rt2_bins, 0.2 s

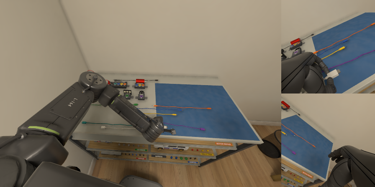R 344 -419 311, 0 0 -100, 100 1 0, 81, tips 13 -10 103, 18 89 104, 3 90 105, -11 90 102, -24 88 86. L 421 -41 48, 4 -34 -94, -98 -17 2, 3, tips 15 -27 90, 15 -49 92, 5 -37 55, -8 -35 49, -18 -34 44. Base. Head 14 47. Camera 130 17 621, 66 16 -73, 23 -97 0

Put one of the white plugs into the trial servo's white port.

0 128 128 128 128 128 128 0 128 128 128 128 128 128 128 128 128 128 128 128 128 128 128 128 126 166 128 139 128 253 128 126 127 128 130 127 128 127 127 128 127 126 128 127 128 128 128 128 128 128
